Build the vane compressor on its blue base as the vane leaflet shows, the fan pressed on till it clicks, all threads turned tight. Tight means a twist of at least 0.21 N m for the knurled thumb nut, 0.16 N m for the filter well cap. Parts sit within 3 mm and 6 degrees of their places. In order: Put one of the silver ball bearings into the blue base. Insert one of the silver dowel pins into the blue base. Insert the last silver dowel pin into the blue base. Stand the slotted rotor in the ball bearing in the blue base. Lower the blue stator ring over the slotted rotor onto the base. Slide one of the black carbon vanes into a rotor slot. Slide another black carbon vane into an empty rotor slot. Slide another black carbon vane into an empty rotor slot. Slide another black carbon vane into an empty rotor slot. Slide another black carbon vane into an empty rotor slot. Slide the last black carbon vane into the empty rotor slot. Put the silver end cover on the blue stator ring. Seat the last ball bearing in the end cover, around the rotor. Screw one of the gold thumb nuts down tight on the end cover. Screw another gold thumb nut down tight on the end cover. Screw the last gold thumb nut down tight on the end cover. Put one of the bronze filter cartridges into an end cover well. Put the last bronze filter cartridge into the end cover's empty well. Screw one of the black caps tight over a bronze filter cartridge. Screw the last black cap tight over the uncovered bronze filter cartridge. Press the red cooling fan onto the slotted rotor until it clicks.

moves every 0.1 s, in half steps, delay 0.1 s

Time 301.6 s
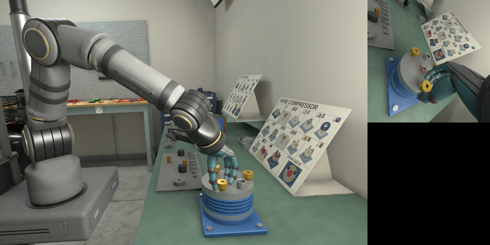C511 R521561369500600499569501572035t513515605i520563605m505563605e435477365

R501500496501342501500t500504500i500499500m500499500
R500500497500342500500t500506500i500496500m500496500
R498502496500350500500t500506500
R497502497501390501500t500505500i500496501m500496501
R499502499500438503500t499500500i500496501m500496501
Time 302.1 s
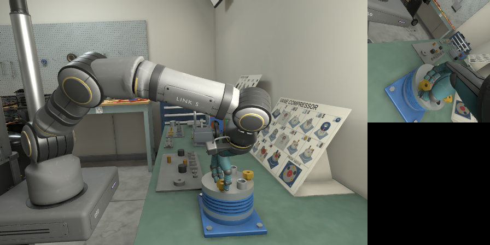C511 R521561369502600500466501594027t513520605i520559605m505559605e455497356

Rt500499500i500496500m500496500
Ri500493500m500494500
Rm500499500
Rt500506499i499496499m500498499
R500500497500522500500t501512498i499495498m500496498
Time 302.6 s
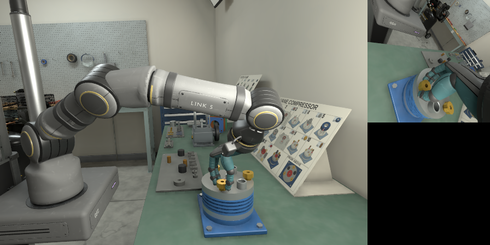C511 R521561369500600500450500587024t513519605i521555606m505555606e460503358

R500500497500570500500t501516496i498493497m500493497
R501498499500616500500t501512497i499494498m500494498
R500498500500644500500t501512497i499493498
R500498500501654501500t502513497i499492498
R500498500501658501500
